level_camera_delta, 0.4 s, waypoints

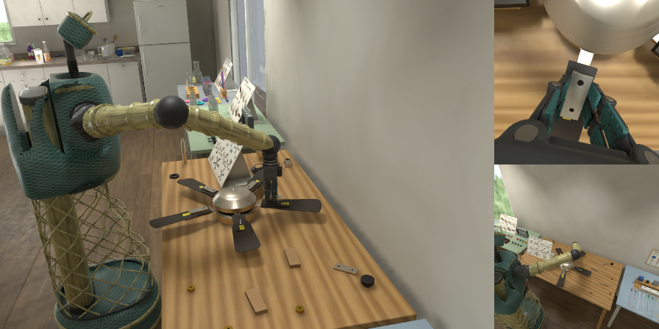R 72 837 1653, 0 100 0, 15 0 99, 31. Base. Camera 1708, -2 39 92, 100 4 0

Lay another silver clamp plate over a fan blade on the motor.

R500511500500500500489 B500500500
